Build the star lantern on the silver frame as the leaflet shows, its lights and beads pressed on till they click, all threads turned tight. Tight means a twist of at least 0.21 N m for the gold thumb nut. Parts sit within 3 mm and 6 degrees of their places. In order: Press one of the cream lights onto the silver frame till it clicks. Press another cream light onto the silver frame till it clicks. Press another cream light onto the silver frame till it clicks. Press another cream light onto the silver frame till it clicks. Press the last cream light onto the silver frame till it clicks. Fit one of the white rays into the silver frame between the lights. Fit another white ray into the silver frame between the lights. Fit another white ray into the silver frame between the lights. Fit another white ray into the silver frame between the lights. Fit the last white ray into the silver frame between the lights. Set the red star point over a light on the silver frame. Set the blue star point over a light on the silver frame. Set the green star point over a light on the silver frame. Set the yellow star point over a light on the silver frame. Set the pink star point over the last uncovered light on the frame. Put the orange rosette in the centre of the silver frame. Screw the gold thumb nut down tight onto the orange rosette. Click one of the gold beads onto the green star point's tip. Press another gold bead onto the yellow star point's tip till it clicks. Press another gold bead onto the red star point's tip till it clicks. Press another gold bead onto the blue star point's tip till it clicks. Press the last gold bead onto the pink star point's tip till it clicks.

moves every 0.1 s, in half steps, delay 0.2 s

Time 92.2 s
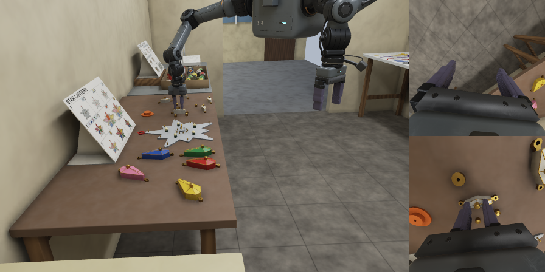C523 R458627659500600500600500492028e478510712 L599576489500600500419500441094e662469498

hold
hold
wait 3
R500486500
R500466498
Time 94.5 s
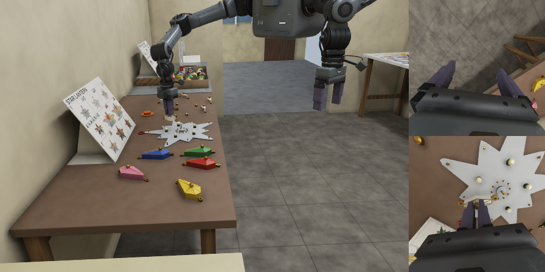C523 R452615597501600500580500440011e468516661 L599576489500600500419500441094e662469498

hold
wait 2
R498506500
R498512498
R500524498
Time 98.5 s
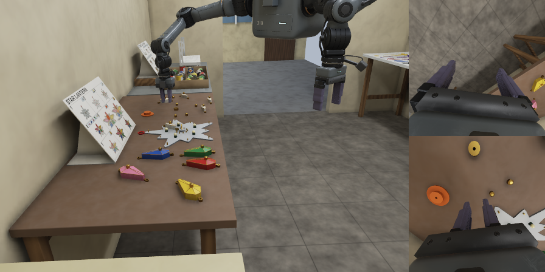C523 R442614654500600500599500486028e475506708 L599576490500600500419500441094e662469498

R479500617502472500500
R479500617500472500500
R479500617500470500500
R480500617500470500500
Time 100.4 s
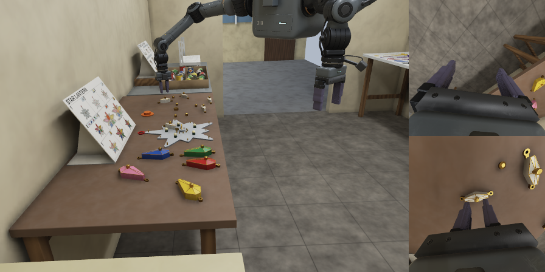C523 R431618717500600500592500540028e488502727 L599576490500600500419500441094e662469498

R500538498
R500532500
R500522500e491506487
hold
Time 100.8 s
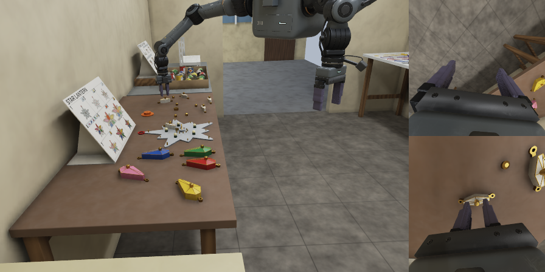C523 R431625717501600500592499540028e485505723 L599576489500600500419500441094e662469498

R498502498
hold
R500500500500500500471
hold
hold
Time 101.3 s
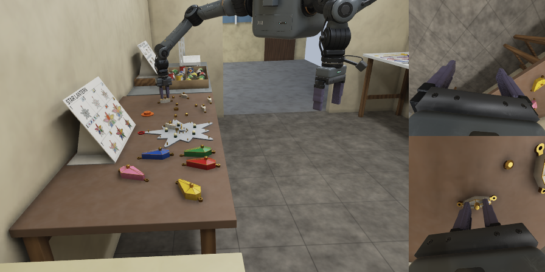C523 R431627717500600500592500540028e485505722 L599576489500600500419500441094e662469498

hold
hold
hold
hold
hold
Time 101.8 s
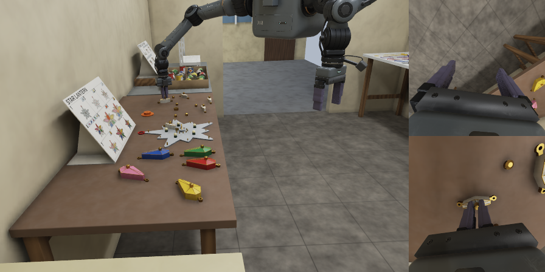C523 R431627717500600500592500540011e485505722 L599576489500600500419500441094e662469498

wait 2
R500486500
R502468498
R505444482500496500500
R515428459500490500500
R528438426500484500500
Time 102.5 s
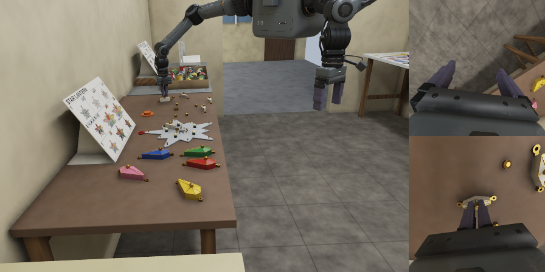C523 R431624717500600500592500540011e486503724 L599576489500600500419500441094e662469498

R538460401500480500500
R541482385500476498500
R544496379500474498500
R544500379500476500500
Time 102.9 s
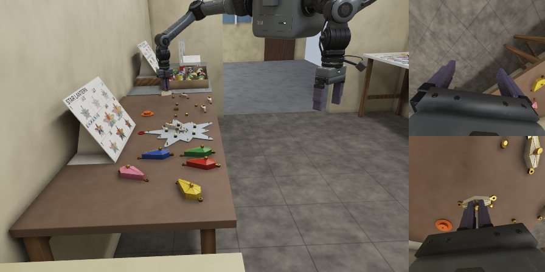C523 R437611702499600500587501550011e490498730 L599576490500600500419500441094e662469498

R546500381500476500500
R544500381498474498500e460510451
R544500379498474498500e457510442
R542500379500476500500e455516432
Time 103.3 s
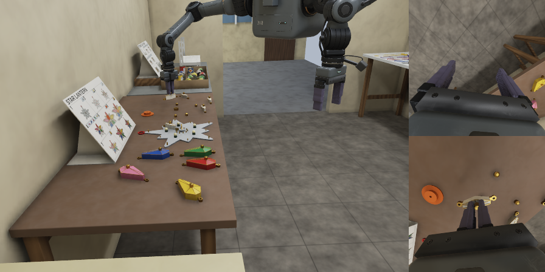C523 R448610672500600500574500568011e482501721 L599576490500600500419500441094e662469498

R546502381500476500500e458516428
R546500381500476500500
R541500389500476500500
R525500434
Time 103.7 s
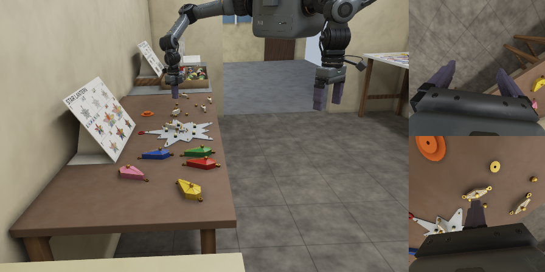C523 R456611648500600500561500579000e475503709 L599576489500600500419500441094e662469498

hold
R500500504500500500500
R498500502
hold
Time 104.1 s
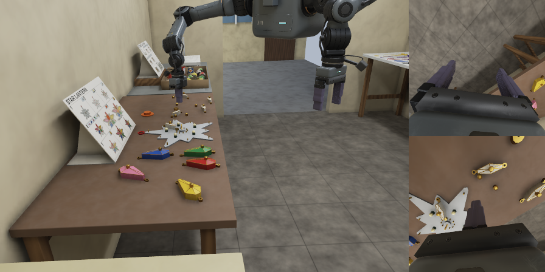C523 R462610633500600500552500585000e470506697 L599576490500600500419500441094e662469498

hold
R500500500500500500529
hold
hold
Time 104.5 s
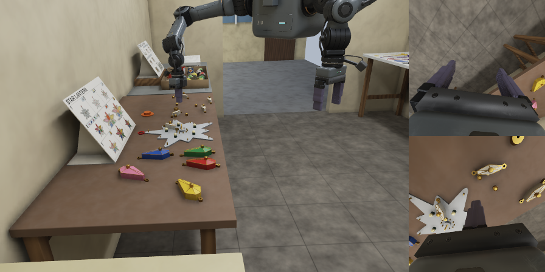C523 R462610633500600500552500585000e470506697 L599576490500600500419500441094e662469498

hold
hold
hold
hold
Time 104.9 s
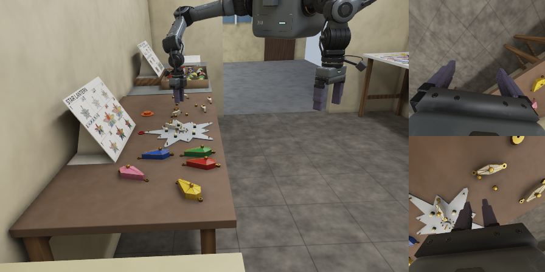C523 R462610633500600500552500585029e470506697 L599576489500600500419500441094e662469498

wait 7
R495506516
R487514535
R477524562500498500500
R470530578
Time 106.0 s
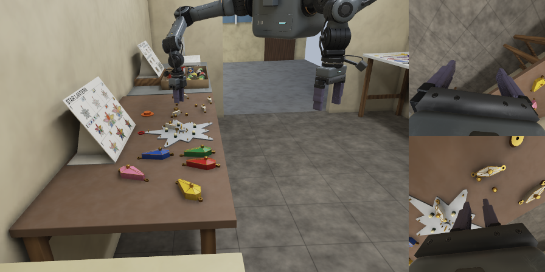C523 R461611636500600500552500585029e471506698 L599576489500600500419500441094e662469498

R474530568500498500500
R484524545
R492512519
R498504506
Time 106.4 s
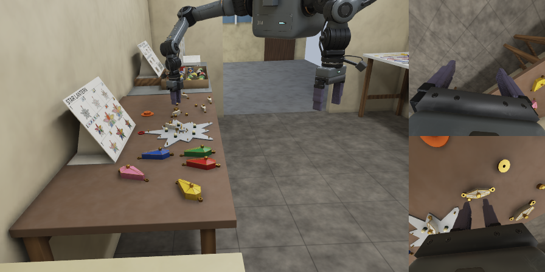C523 R456618650500600500551500586029e475506707 L599576490500600500419500441094e662469498

hold
hold
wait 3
R500506500
R500516498
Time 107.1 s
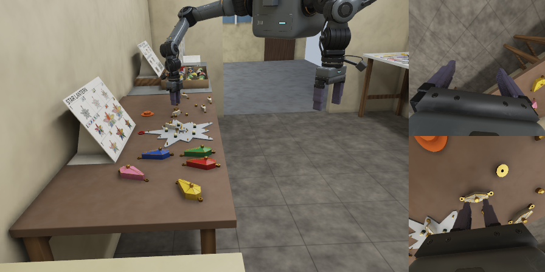C523 R455619652500600500551500586029e475507709 L599576489500600500419500441094e662469498

R500530498
R500536500
R502532502
R500520500
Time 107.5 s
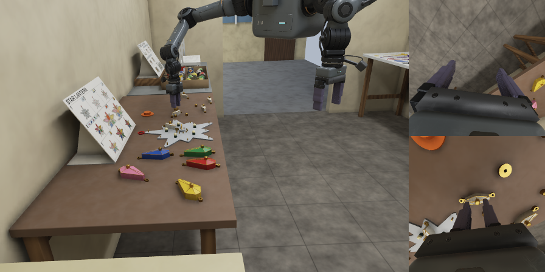C523 R455624651500600500551500586029e475509706 L599576489500600500419500441094e662469498

R500510500
hold
hold
R500500500500500500471
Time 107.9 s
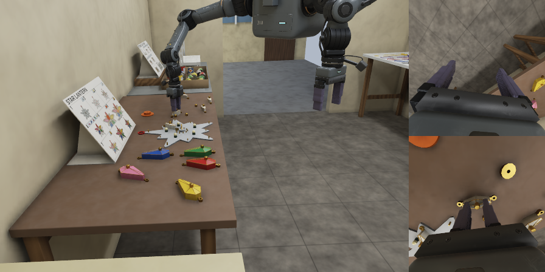C523 R455627651500600500551500586029e475511705 L599576489500600500419500441094e662469498

hold
hold
hold
hold
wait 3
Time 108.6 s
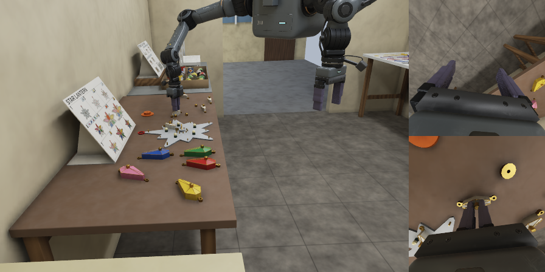C523 R455627651500600500551500586012e475511705 L599576489500600500419500441094e662469498

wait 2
R500488500
R500472500
R500452494
R507438485500498500500e499472510
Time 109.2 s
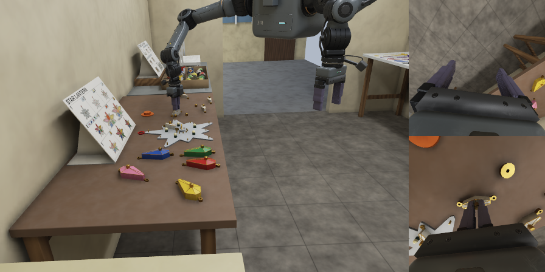C523 R455624651500600500551500586011e475509706 L599576489500600500419500441094e662469498

R515444459500494500500e489478487
R526462432500492498500
R535482409500488498500
R538494397500486500500
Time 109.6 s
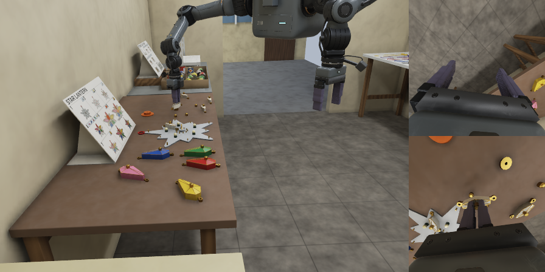C523 R457614645500600500548500588011e474505707 L599577490500600500419500441094e662469498

R539500393500488500500
R539500393500488500500
R538504399500488500500e484512400
R536508409500488500500
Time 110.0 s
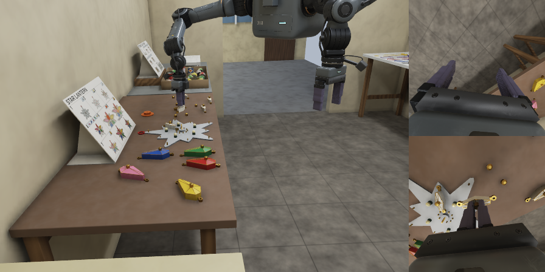C523 R466612622500600500540500592011e468509690 L599576489500600500419500441094e662469498

R526512432500492500500
R517516459500494500500
R507510483
hold
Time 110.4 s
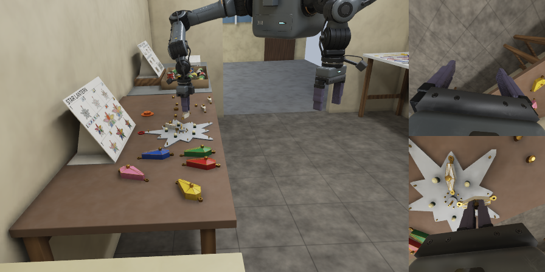C523 R473614604500600500533500594011e466512671 L599576489500600500419500441094e662469498

hold
R500500500
hold
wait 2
R500506500
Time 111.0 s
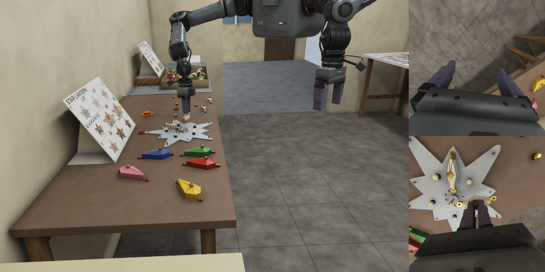C523 R473615603500600500532500595011e466513668 L599576489500600500419500441094e662469498

R500512500500502500500
R500524498
R500532498
R500532500
R500526502
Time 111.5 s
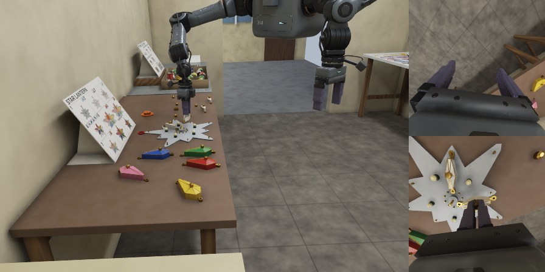C523 R473619603500600500533500594011e467516667 L599576489500600500419500441094e662469498

R500522502
R500518500
R500512498
R500506498
